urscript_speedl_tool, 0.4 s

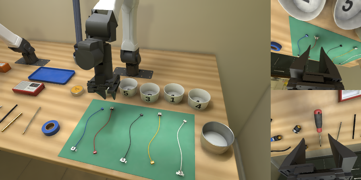R -698 376 510, 2 100 9, 96 0 -27, 75. L -114 423 452, -3 95 -30, 99 0 -11, 33. Camera 488, -3 66 75, 100 5 0

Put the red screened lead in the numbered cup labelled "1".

speedl(in_tool([0.000, 0.000, 0.000, 0.00, 0.00, 0.00]), a=5) # right
rq_move(0) # right
speedl(in_tool([0.003, -0.003, 0.015, 0.00, 0.00, 0.00]), a=5) # left
rq_move(144) # left
